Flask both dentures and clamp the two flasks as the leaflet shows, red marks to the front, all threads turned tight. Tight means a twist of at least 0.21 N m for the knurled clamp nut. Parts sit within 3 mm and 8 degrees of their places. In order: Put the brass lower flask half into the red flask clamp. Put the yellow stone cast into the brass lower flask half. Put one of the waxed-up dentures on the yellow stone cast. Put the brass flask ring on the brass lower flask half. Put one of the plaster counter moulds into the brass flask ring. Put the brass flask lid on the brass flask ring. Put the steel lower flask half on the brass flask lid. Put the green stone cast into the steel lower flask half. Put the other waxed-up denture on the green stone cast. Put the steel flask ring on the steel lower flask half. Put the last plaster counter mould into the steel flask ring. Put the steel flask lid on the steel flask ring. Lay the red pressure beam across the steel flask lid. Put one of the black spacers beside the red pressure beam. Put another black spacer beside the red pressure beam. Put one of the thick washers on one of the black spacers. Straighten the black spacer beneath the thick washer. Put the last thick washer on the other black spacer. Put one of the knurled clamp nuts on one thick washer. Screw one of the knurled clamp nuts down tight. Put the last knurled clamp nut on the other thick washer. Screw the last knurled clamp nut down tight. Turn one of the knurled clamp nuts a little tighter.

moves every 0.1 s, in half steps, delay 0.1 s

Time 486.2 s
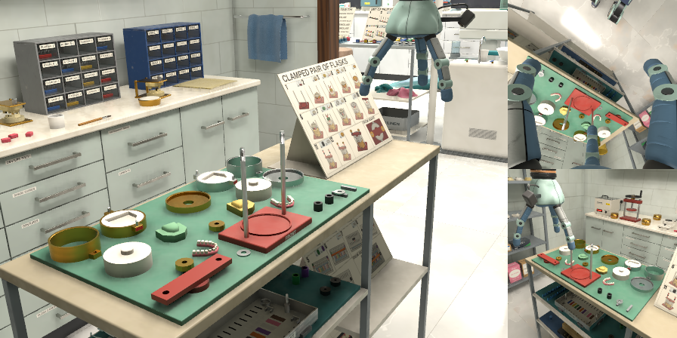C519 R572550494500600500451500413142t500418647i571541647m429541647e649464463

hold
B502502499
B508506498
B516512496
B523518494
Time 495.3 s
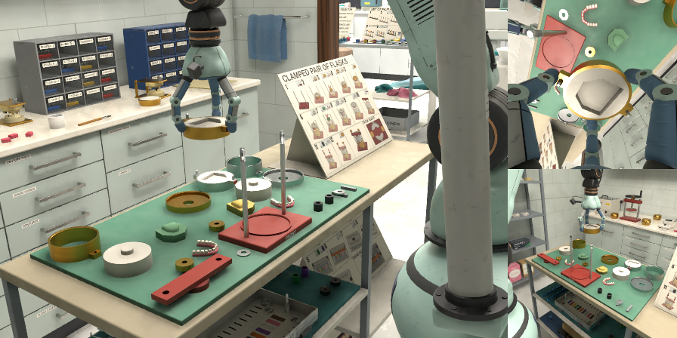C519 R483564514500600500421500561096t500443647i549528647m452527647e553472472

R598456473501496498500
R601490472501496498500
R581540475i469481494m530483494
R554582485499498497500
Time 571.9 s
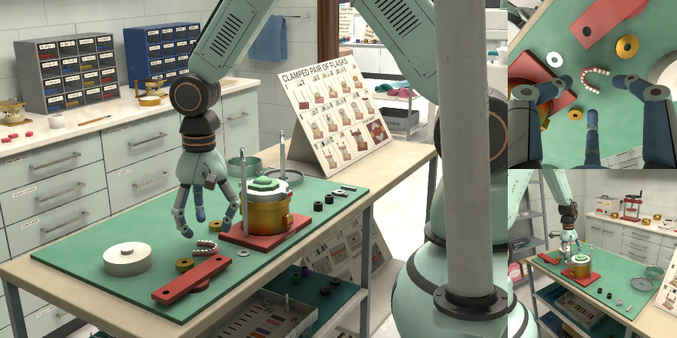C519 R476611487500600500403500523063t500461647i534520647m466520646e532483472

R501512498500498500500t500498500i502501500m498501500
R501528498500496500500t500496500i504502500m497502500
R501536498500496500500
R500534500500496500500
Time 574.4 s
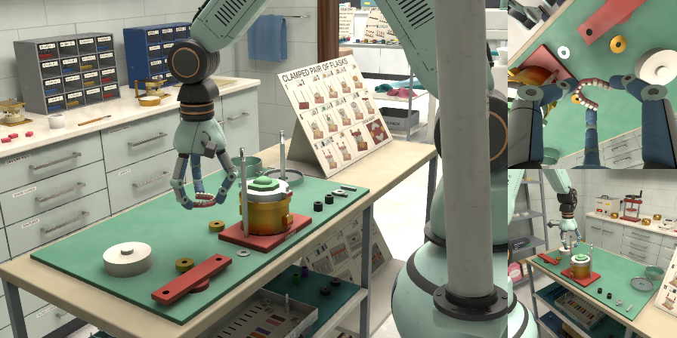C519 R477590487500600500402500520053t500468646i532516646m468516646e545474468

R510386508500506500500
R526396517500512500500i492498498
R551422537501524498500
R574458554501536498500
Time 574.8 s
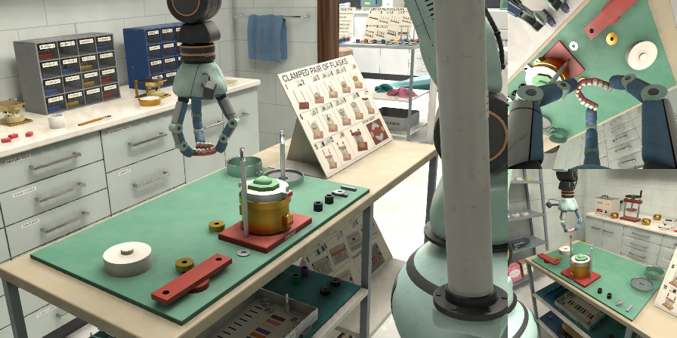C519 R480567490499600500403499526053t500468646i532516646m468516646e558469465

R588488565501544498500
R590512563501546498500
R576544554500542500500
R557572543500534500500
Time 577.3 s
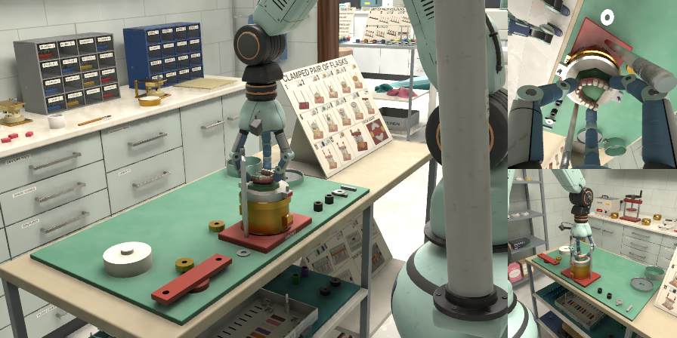C519 R505593507500600500420500560053t500469646i531517646m468516646e557471472

R500508500i492498499
R500508500
R500506500m508499498
R500500500
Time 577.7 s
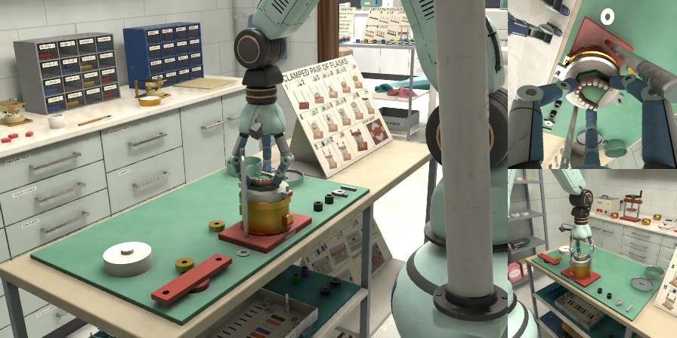C519 R505594507500600500420500560052t500469646i531517646m468516646e556471472

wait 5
Ri494498499m506499499
Rt500501500i498499500m502500500
Rt500499500i501501500m499501500
Rt500497500i503502500m497502500
Rt500494500i504503500m496503500
Rt500489501i508506500m492505500
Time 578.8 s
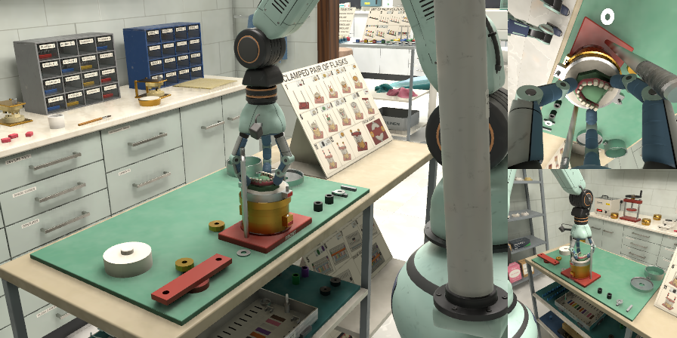C519 R505594507500600500420500560057t500467646i534518647m466518646e556471472

Ri505504500m496504500
Rt500493501i502502500
Rt500497500
hold
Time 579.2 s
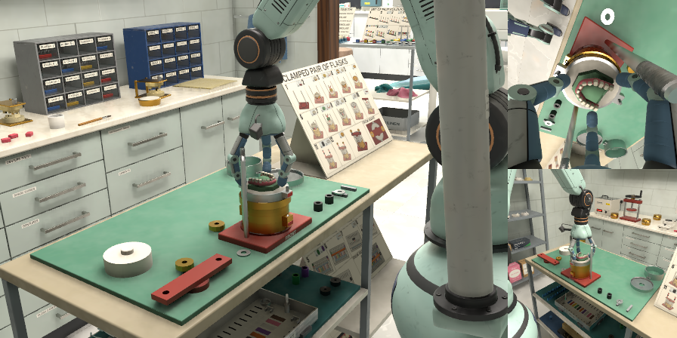C519 R505594507500600500420500560073t500456647i539522647m462522646e556471472

R500496500
R500478500
R499454502
R499426510500496500500
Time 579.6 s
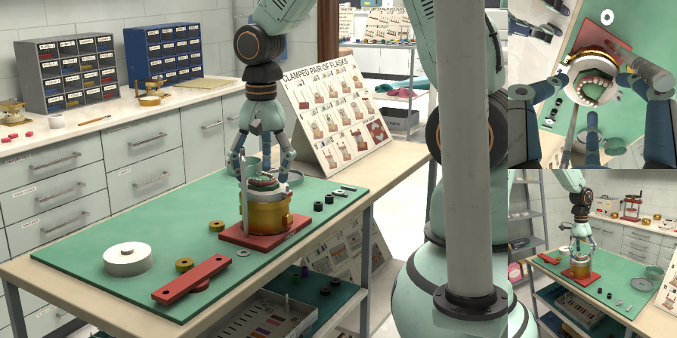C519 R505590508500600500420500560073t500456647i539522647m462522646e559470470

R498408523500494500500
R496404543500488500500
R491412562501482498500
R487428585501476498500
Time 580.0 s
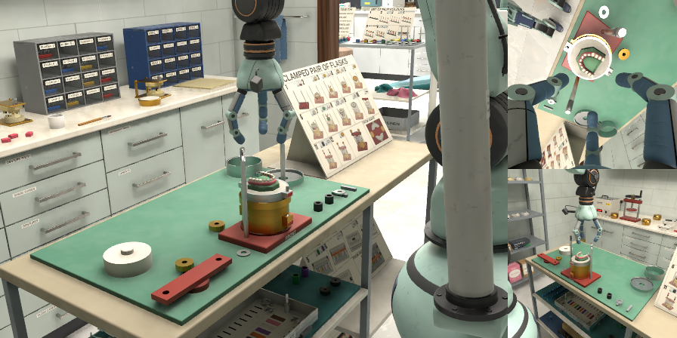C519 R504570516499600500415499552073t500456647i538522647m462522646e564468468

R485448598501472498500
R483474609501468498500
R484500613501468498500
R484526611500468500500
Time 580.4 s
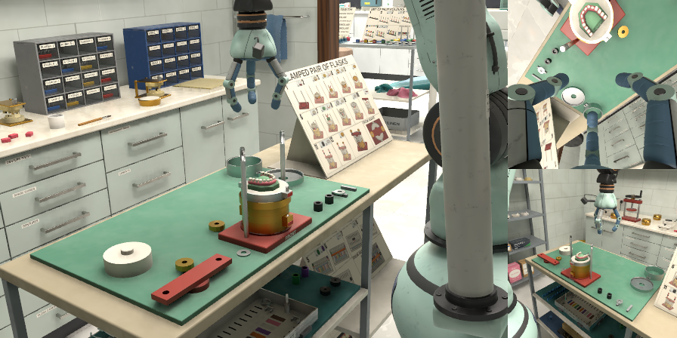C519 R500563538500600500405501532073t500456647i538522647m462522646e556472479

R485546605502468501500
R487560599502470501500
R486568595502472501500
R486572595502472501500
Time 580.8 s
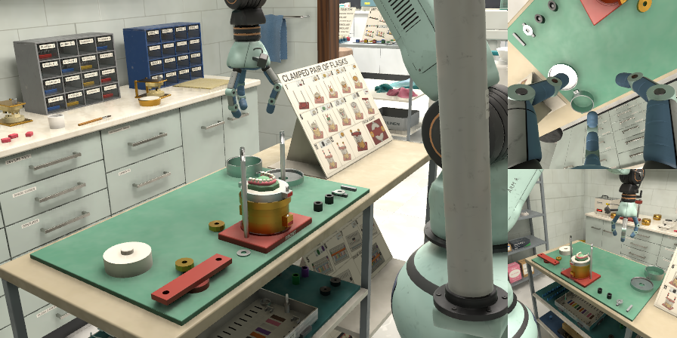C519 R497574560500600499400500510073t500456647i538522647m462522646e547483495

R486574595502472501500
R486574595502472501500
R489572593504474501500
R487574591504472501500
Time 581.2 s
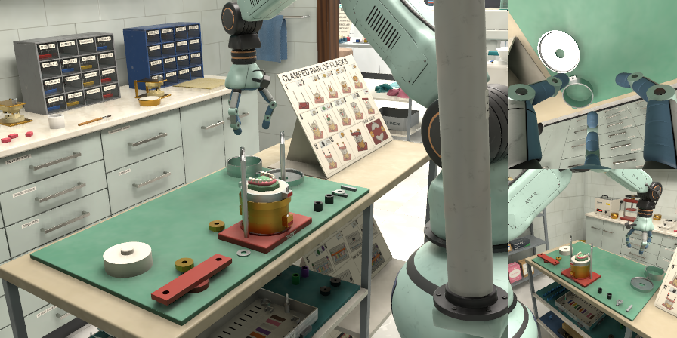C519 R494589580500600499401500489073t500456647i538522647m462522646e541501512

R487574591502472501500
R489570587502474501500
R489566581502478501500
R492558552502486501500
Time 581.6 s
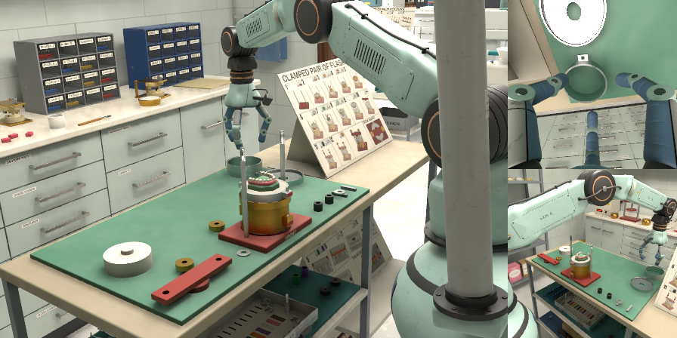C519 R492603598500600499404500470073t500456647i538522647m462522646e537526526

R496548524502492501500
R497526508
R499510502
hold
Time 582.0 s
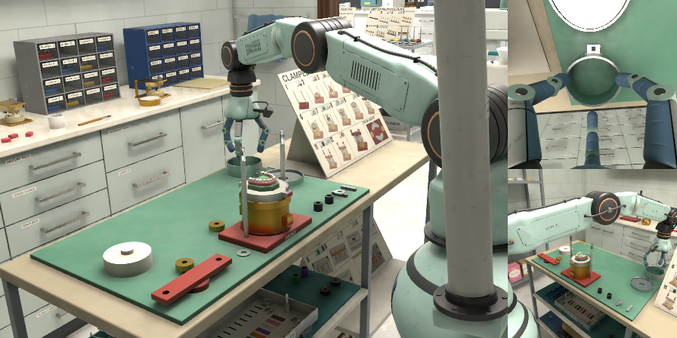C519 R491609602500600500406500467073t500456647i538522647m462522646e536534528

hold
R500516500502502501500t500488500i510506500m489506500
R500532500t500481500i517510500m483510500
R500538500500502500500i515509500
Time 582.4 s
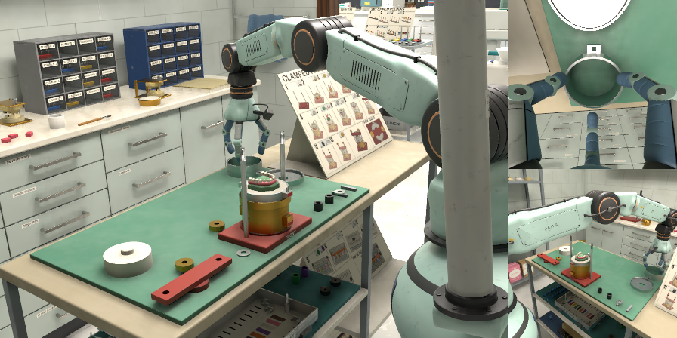C519 R491613602500600501405500468092t500446647i546526647m454527647e536534528

R500532500m491505500
R500518500
hold
hold
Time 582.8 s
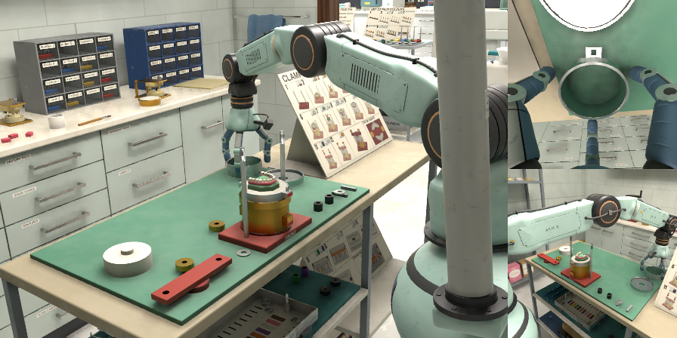C519 R491617602500600500405500469111t500437647i555531647m445532647e536536529

hold
Rt500509500i496498500m505497500
Rt500515500i490495500m510494500
Rt500513500i490494500m510494500
Rt500506500i491495500m509495500
Rt500492500i500500499m501500500
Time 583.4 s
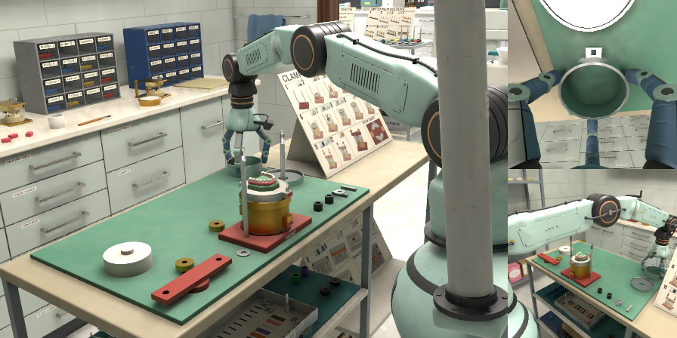C519 R491617602500600500405500469092t500447647i548528647m453527647e536536529

Rt500499500i490494499m510494499
Rt500510499i480488497m519489497
Rt500519498i472484495m528484494
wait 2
R500496500
R502480494m526487495
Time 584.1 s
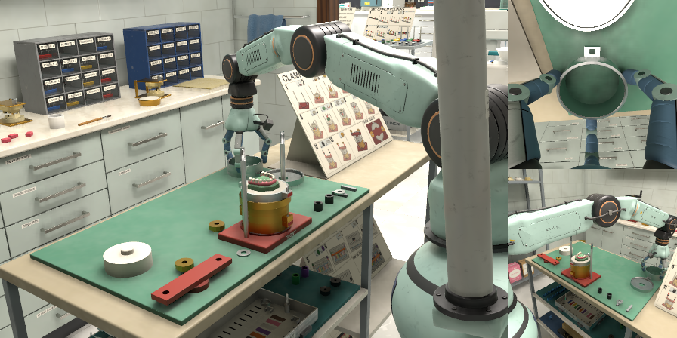C519 R491617602500600500405500469089t500446647i546526646m455524646e536536529

R503458484
R506440458
R509430431501498498500
R512422417501496498500
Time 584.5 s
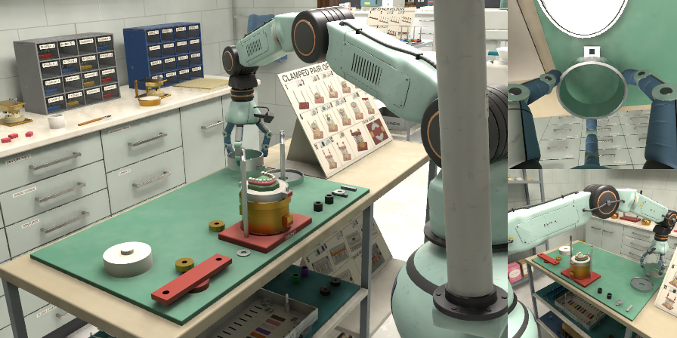C519 R492608596500600501405500468089t500446647i546525646m455524646e537518522

R513420414
R513422414498498499500
R513422415498496499500
R513422414498496499500
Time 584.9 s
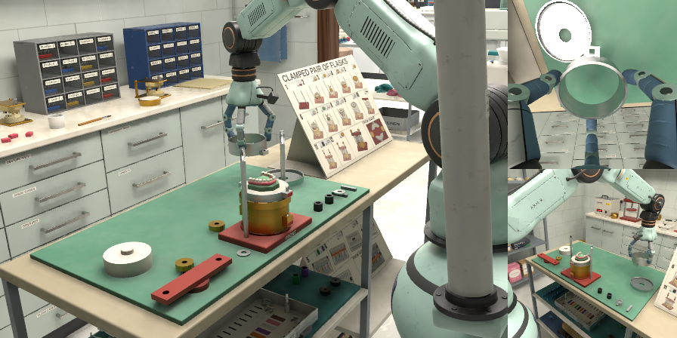C519 R495592577500600501406500466089t500446647i546525646m455524646e542495507

R511422413
R511422413498498499500
R513422415498496499500
R513422414
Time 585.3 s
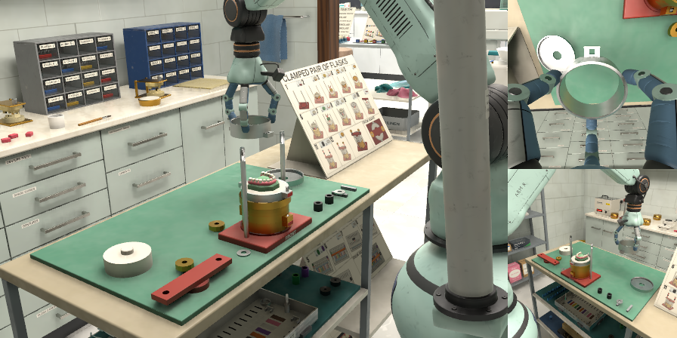C519 R498576558500600502407500464089t500446647i546525646m455524646e549481492

R512424411496496499500
R512430411
R514436405498498499500i473487496m527488495
R515452397498496499500
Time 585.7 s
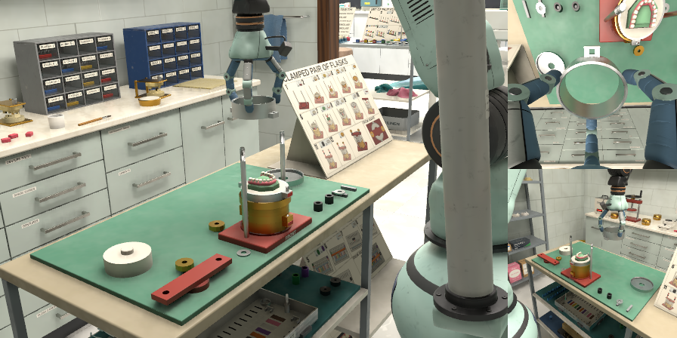C519 R501561539500600501408500462089t500446647i546525646m455524646e559471476

R516472393498496499500
R515504395498496499500
R513536403
R509570427
